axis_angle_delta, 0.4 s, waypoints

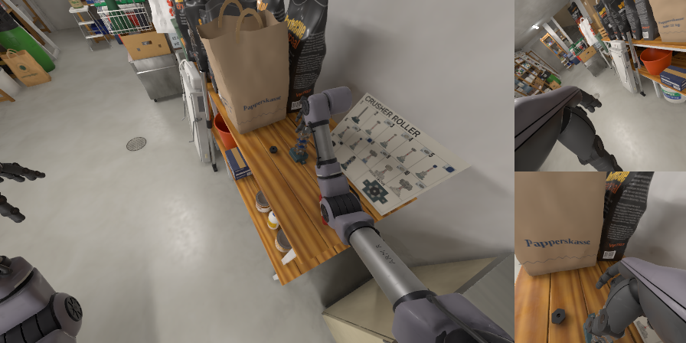R 691 -390 191, 15 32 -94, 82 -57 -6, 33, tips 15 13 124, 23 79 126, 5 43 74, -11 40 66, -27 38 59. L 592 425 310, 0 0 -100, -100 0 0, 96, tips 15 12 123, 26 -105 124, 5 -106 125, -16 -106 122, -40 -102 103. Base. Camera 226 -25 682, 52 -20 -83, -36 -93 0

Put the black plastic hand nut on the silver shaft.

right position: 4.3 6.4 -7.7; rotation: -0.91 0.40 0.11 15.1; gripper: 3.3; thumb: 0.0 0.0 0.0; index: 0.0 0.0 0.0; middle: 0.0 0.0 0.0; ring: 0.0 0.0 0.0; little: 0.0 0.0 0.0
left position: 0.0 0.0 0.0
base: 0.0 0.0 0.0
